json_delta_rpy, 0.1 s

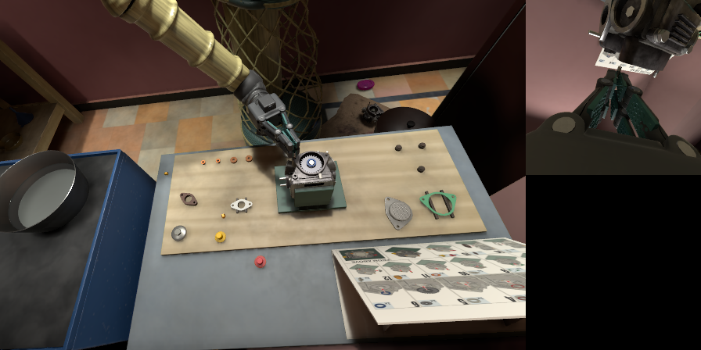R 573 -583 195, 94 -34 0, 34 94 0, 4. Camera 785 -843 670, -39 29 -87, 74 67 -10

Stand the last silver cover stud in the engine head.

{"arm": {"position": {"x": 0.0, "y": -0.1, "z": -1.6}, "grip": 0.00}}
